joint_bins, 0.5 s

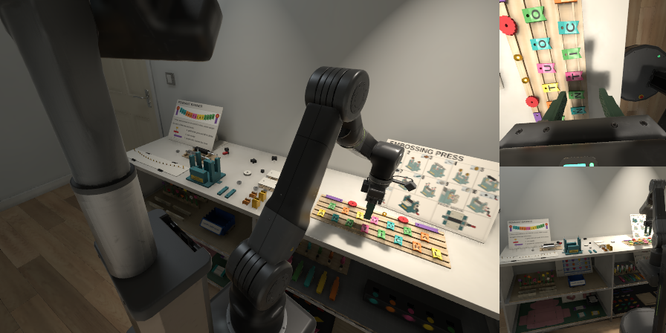R joints 3 36 83 0 62 73, 561 -91 117, 0 0 -100, -97 -23 0, 57. Torso joints 401. Base. Camera -205 -220 654, 63 60 -49, 69 -72 1

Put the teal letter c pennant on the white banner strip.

159 162 84 128 137 106 133 128 128 128 128
